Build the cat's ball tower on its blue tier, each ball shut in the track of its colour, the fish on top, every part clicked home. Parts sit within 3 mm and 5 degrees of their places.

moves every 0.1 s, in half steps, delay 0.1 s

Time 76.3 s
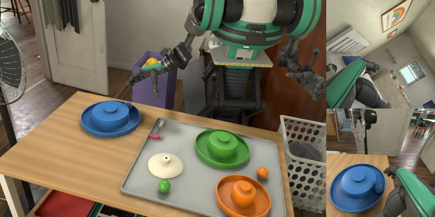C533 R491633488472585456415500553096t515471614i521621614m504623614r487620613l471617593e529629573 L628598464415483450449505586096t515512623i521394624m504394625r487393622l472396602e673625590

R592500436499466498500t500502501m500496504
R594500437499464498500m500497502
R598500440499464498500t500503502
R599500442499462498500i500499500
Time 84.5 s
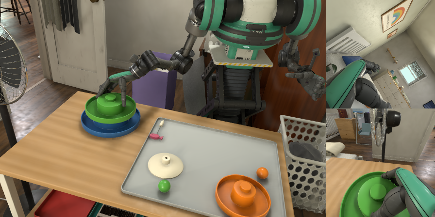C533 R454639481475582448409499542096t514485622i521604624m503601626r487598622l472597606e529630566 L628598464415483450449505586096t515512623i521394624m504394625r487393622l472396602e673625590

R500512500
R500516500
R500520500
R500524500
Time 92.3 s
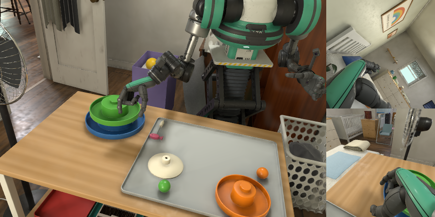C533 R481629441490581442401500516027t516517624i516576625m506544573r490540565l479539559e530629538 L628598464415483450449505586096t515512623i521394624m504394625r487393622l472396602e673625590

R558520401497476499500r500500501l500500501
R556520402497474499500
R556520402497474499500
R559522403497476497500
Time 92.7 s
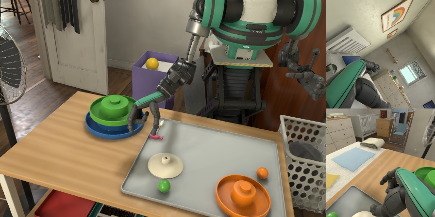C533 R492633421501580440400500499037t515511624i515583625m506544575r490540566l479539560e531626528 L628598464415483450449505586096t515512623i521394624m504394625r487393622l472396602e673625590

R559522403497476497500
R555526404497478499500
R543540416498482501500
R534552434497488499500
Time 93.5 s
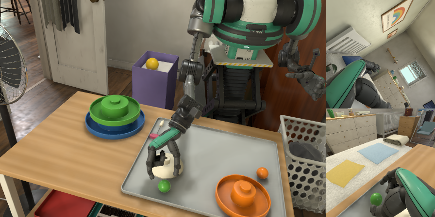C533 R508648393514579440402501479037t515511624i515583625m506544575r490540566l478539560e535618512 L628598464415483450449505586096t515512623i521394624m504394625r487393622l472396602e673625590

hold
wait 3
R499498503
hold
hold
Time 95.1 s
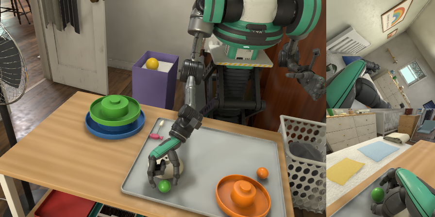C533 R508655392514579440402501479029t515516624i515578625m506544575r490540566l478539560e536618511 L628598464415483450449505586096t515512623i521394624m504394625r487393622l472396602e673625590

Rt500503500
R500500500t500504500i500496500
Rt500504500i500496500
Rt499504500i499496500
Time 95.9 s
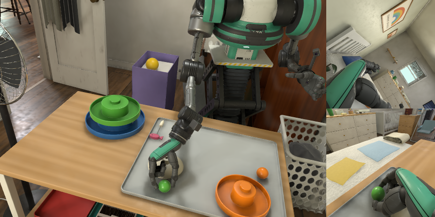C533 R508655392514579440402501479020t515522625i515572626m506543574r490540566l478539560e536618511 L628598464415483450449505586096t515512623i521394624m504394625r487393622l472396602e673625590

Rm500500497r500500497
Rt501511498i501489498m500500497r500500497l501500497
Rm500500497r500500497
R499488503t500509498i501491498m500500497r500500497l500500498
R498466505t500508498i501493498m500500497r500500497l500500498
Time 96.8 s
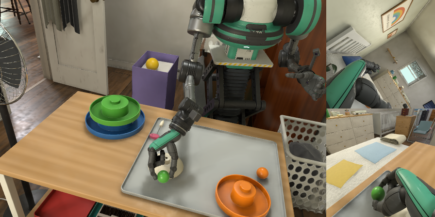C533 R506648400510579440401501486019t515523624i515570625m506544565r490540559l479540553e535623519 L628598464415483450449505586096t515512623i521394624m504394625r487393622l472396602e673625590

R463480611504528500500t500505499r500501500l500500501
R464488613504530500500m500500501
R464496613505530498500m500500501r500500501
R464498613505530498500m500500502
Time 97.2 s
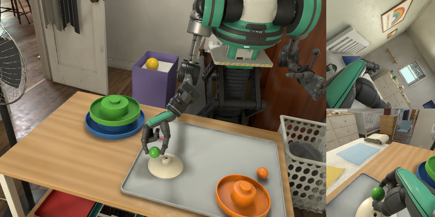C533 R498644422498581441400502506020t515523624i515570625m506544566r490542559l478540554e536629533 L628598464415483451449505586096t515512623i521394624m504394625r487393622l472396602e673625590

R462492614506530499500r500500501
R461484612504530500500l501500501e503514560
R462472610504530500500i501495499e500510553
R463462607506528499500
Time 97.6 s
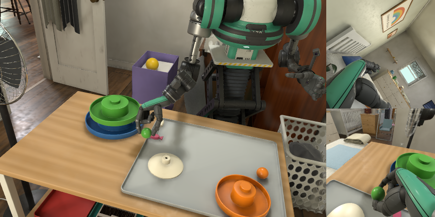C533 R490642445487582445403502526019t515523624i515570625m506544567r490541560l479540554e537632546 L628598464415482451449505586096t515512623i521394624m504394625r487393622l472396602e673625590

R467454605506528499500
R467454605506528499500
R463462607506530499500
R462474610506530499500
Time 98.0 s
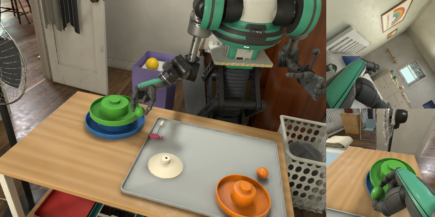C533 R483633466478584451410502544019t515523624i515570625m506544567r490542560l479540555e538633553 L628598464415482450449505586096t515512623i521394624m504394625r487393622l472396602e673625590

R463488607504530500500e506498548
R465496602504528500500e507498549
R471502586504524500500e508496542
R479506565504518498500e509498529
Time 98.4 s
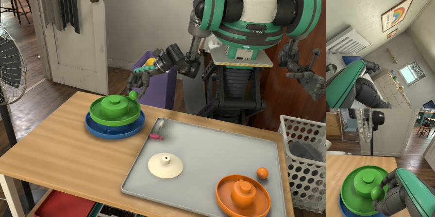C533 R476631488469585458420501560019t515523624i515570625m506544568r490542560l479540555e540632563 L628598464415483450449505586096t515512623i521394624m504394625r487393622l472396602e673625590

R487504539502510499500
hold
R498500505
R500500500503502501500
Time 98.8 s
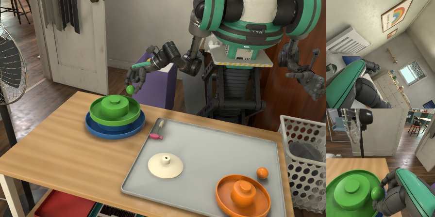C533 R474632495467586461424501565019t515523624i515570625m506544568r490542560l479540555e541632565 L628598464415483450449505586096t515512623i521394624m504394625r487393622l472396602e673625590

hold
hold
R494518496
R488538492
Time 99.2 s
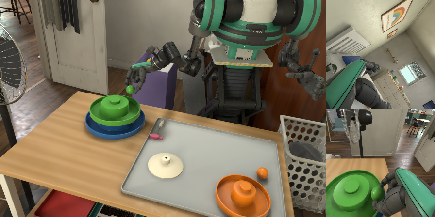C533 R474632495467586462424500565019t515523624i515570625m506544568r490542560l479540555e541632565 L628598464415483450449505586096t515512623i521394624m504394625r487393622l472396602e673625590

R490552493
R496548495
R499538498
R500526500
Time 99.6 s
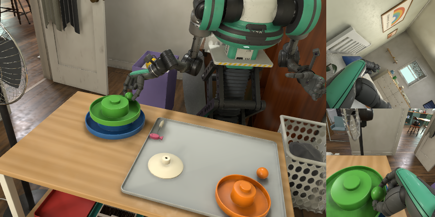C533 R472642493467586462424500565019t515523624i515570625m506544568r490542560l479540555e543632567 L628598464415483450449505586096t515512623i521394624m504394625r487393622l472396602e673625590

hold
R500504500
hold
hold
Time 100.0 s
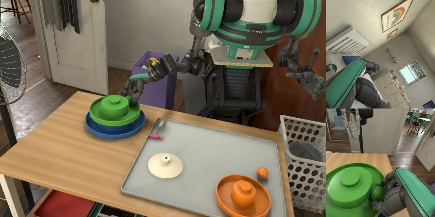C533 R472644493467586462424500565019t515523624i515570625m506544568r490542560l479540555e543632568 L628598464415483450449505586096t515512623i521394624m504394625r487393622l472396602e673625590

hold
Rt501502500i500498500
Rt499500500i500500501
Rt500499500i500501500
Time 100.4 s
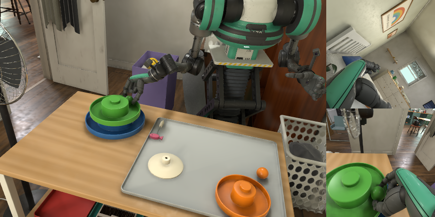C533 R472644493467586462424500565020t515522624i515571626m506544568r490542560l479540555e543632568 L628598464415483450449505586096t515512623i521394624m504394625r487393622l472396602e673625590

Rt499498500i500501500
Rt500497500i500502499
Rt500497500i500503500
Rt500497500i500503500m500499503r500500502l500500502
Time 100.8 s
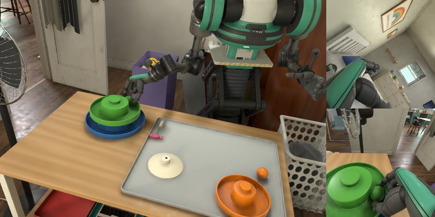C533 R472644493467586462424500565024t515520624i515573625m506544568r490542560l479540555e543632568 L628598464415483450449505586096t515512623i521394624m504394625r487393622l472396602e673625590

Rm500499505r500499504l500499504
Rr500499505
Ri500501500m500500503r500499503
R501486502t501498500i500502500m500500502r500500502l500500501
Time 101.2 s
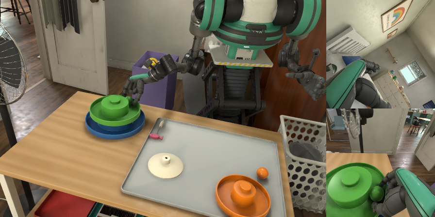C533 R472644493467586462424500565026t515518624i515575625m506543573r490540565l479539558e543632568 L628598464415483450449505586096t515512623i521394624m504394625r487393622l472396602e673625590

R504466505l500500501
R507440506
R511422506500498500500t500499500
R525426488499492498500t500495500i500505500e478502475
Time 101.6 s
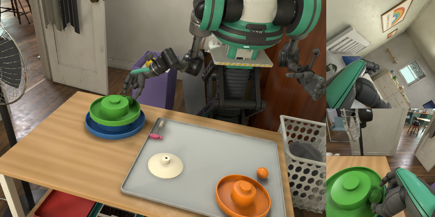C533 R473634494467586462424500565029t515516624i515577625m506543574r490541566l479539559e542632565 L628598464415483450449505586096t515512623i521394624m504394625r487393622l472396602e673625590

R546448457497482499500t500490500i500511500
R564474429498474501500t500485500i500515500
R572490417498470501500t500484500i500516500
R574498411497468499500
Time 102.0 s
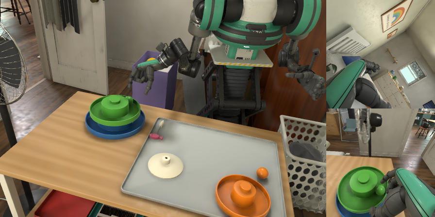C533 R485626482473586456415500552052t515502625i515593626m506543574r490541566l479539559e540633559 L628598464415483450449505586096t515512623i521394624m504394625r487393622l472396602e673625590

R576502410497468499500
R576504410497468499500e500500462
R576504410497468499500e500500461
R574504411497468499500
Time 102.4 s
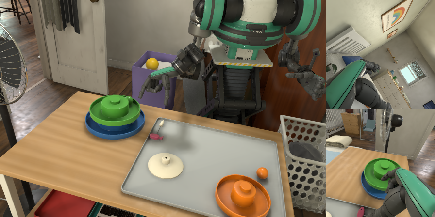C533 R500627464484585450406501533060t515496624i515598626m506543574r490541566l479539559e540633551 L628598464415483450449505586096t515512623i521394624m504394625r487393622l472396602e673625590

R574506411497468499500
R576506410497468499500
R576508410497468499500
R576508410497468499500
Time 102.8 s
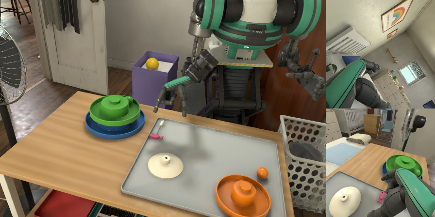C533 R516628446495585447401501512060t515496624i515598626m506543574r490541566l479539559e542632542 L628598464415483450449505586096t515512623i521394624m504394625r487393622l472396602e673625590

R573508409497468497500
R575508409497466497500
R575508409497466499500e506486451
R576510410497468499500e505482449
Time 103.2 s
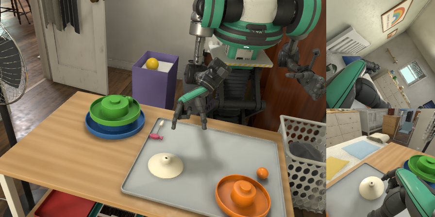C533 R531630427507584446401502489060t515496624i515598626m506543574r490541566l479539559e545630532 L628598464415483450449505586096t515512623i521394624m504394625r487393622l472396602e673625590

R574508411497468499500
R575508409497468499500
R575508409496468500500
R575508409495468498500
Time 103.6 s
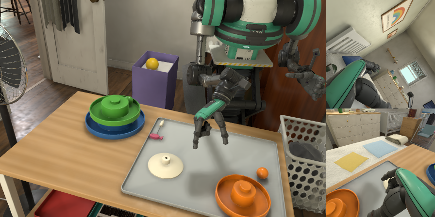C533 R547632409518584448405501468060t515496624i515598626m506543574r490541566l479539559e547625520 L628598464415483450449505586096t515512623i521394624m504394625r487393622l472396602e673625590

R575508409497468497500
R571518415497470499500
R561534426497476499500
R545544444497486499500
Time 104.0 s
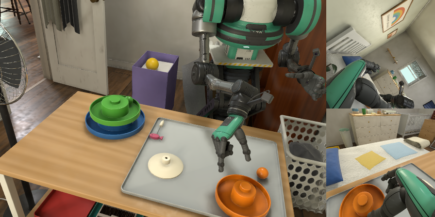C533 R561636392529583452413501450060t515496624i515598626m506543574r490541566l479539559e551617509 L628598464415483450449505586096t515512623i521394624m504394625r487393622l472396602e673625590

R528544465499494498500
R512532483499498498500
R502516495
hold
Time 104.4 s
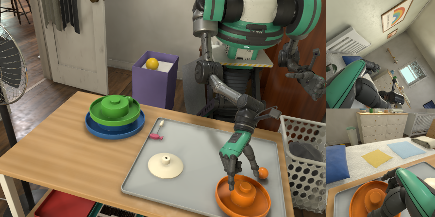C533 R565642387531582452415501447060t515496624i515598626m506543574r490541566l479539559e552615506 L628598464415483450449505586096t515512623i521394624m504394625r487393622l472396602e673625590

hold
hold
R506512499498498501500
R513524499
R513532499498498501500
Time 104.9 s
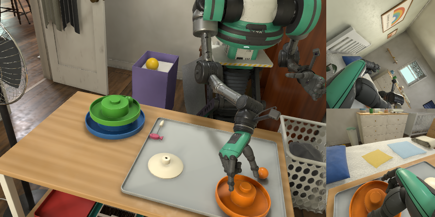C533 R565644387531582452415501447060t515496624i515598626m506543574r490541566l479539559e553615507 L628598464415483450449505586096t515512623i521394624m504394625r487393622l472396602e673625590

R508532498t500503500i500498500
R504530498t500505500i500495500
R502526499t500505500
R499514498t500505500i500496500
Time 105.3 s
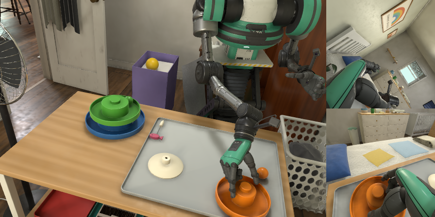C533 R567650386531582452416500446054t515500624i515594626m506543574r490541566l479539559e553615507 L628598464415483450449505586096t515512623i521394624m504394625r487393622l472396602e673625590

R500506500t500505500i500496500
Rt500505500i500496500
Rt500505500i500496500
Rt500504500i500496500
Rt500504500i500496500
